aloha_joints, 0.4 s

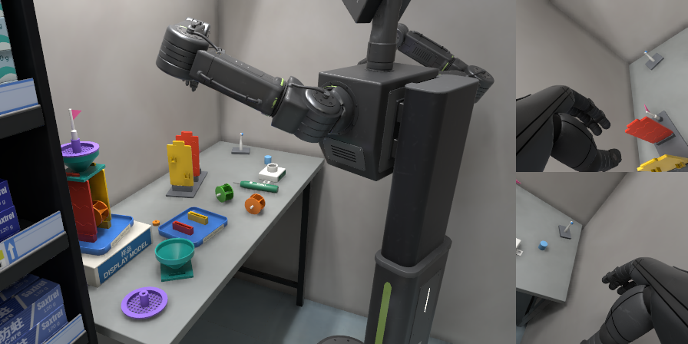R joints -64 73 92 124 88 -81 18, 369 -441 355, 0 0 -100, 100 0 0, 81, tips 13 -10 103, 18 89 104, 3 90 105, -11 90 102, -24 88 86. L joints 121 41 -110 91 96 -53 10, 606 145 390, 16 11 -98, -78 63 -5, 26, tips 13 -21 104, 18 -58 105, 3 -59 105, -10 -59 102, -23 -61 92. Torso joints 765. Base. Camera -483 901 675, 66 -63 -40, -69 -73 1
[2.116, 0.712, -1.924, 1.595, 1.677, -0.917, 0.177, 0.32, 0.013, -0.021, 0.104, 0.018, -0.058, 0.105, 0.003, -0.059, 0.105, -0.010, -0.059, 0.102, -0.023, -0.061, 0.092, -1.121, 1.281, 1.607, 2.165, 1.533, -1.413, 0.308, 1.00, 0.013, -0.010, 0.103, 0.018, 0.089, 0.104, 0.003, 0.090, 0.105, -0.011, 0.090, 0.102, -0.024, 0.088, 0.086, 0.765, 0.000, 0.000, 0.000]

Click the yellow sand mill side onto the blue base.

[1.836, 0.750, -1.892, 1.475, 1.751, -0.680, -0.360, 0.32, 0.012, -0.020, 0.105, 0.018, -0.058, 0.106, 0.003, -0.059, 0.105, -0.010, -0.059, 0.102, -0.023, -0.061, 0.092, -1.121, 1.280, 1.608, 2.166, 1.533, -1.414, 0.308, 1.00, 0.013, -0.010, 0.103, 0.018, 0.089, 0.104, 0.003, 0.090, 0.105, -0.011, 0.090, 0.102, -0.024, 0.088, 0.086, 0.765, 0.000, 0.000, 0.000]
